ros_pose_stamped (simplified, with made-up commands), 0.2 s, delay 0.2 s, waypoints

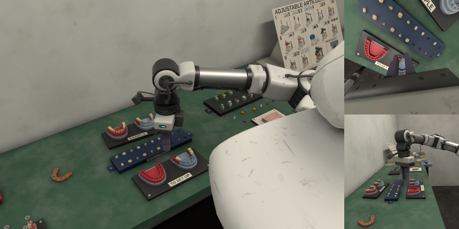R 647 106 63, 0 0 -100, 86 -51 0, 16. Base. Camera -19 338 689, 75 -28 -60, -36 -93 -1
pose: {position: {x: 0.6467, y: 0.1063, z: 0.0627}, orientation: {x: -0.869, y: -0.496, z: 0.001, w: 0.002}}
gripper: {position: 0.0164}
base: {forward: 0.0000, left: 0.0000, turn_left: 0.000}

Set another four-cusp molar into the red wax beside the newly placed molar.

pose: {position: {x: 0.6660, y: 0.1150, z: 0.0627}, orientation: {x: -0.781, y: -0.625, z: 0.002, w: 0.002}}
